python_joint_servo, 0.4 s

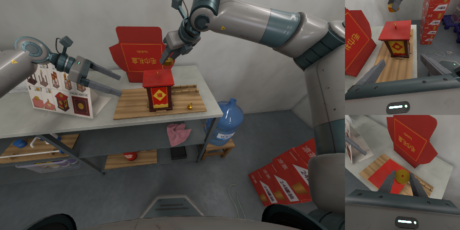R joints 104 29 -83 106 -105 68 48, 691 2 1120, 57 40 -72, 57 -82 0, 51. L joints 75 63 -59 107 -65 66 -33, 608 237 1043, 23 -73 -64, -96 -29 0, 128. Torso joints 626. Base. Camera 134 -1 1350, 67 -2 -74, -3 -100 0
right.servo_j([1.821, 0.511, -1.446, 1.854, -1.839, 1.188, 0.832])
right.gripper.move(0.051)
left.servo_j([1.317, 1.107, -1.032, 1.860, -1.137, 1.147, -0.581])
left.gripper.move(0.128)
torso.move(0.626)
base.move(0.000, 0.000, 0.000)

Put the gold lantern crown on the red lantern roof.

right.servo_j([1.801, 0.407, -1.461, 1.855, -1.922, 1.204, 0.940])
right.gripper.move(0.041)
left.servo_j([1.319, 1.106, -1.032, 1.861, -1.138, 1.147, -0.578])
